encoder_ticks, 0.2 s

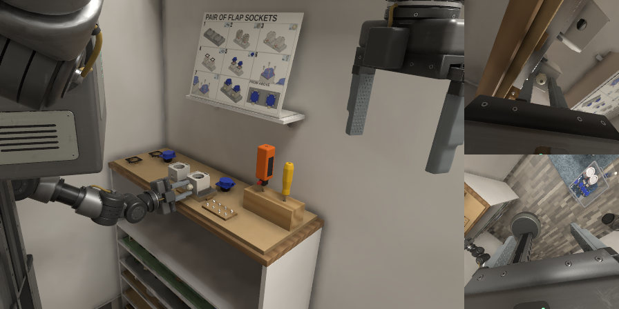R joints -28 136 36 114 -71 35 145, 441 -396 467, 0 0 -100, 0 -100 0, 110. L joints -30 -7 0 98 26 22 115, 362 341 58, 89 45 0, -16 32 93, 28. Torso joints 918. Base. Camera 163 -661 570, 32 88 -35, 95 -32 5
1734,3591,2460,3347,1239,2448,3701,110,1706,1970,2043,3167,2339,2301,3355,28,918,0,0,2048

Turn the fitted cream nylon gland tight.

1734,3591,2460,3347,1239,2448,3701,110,1707,1943,2084,3166,2288,2314,3570,0,918,0,0,2048
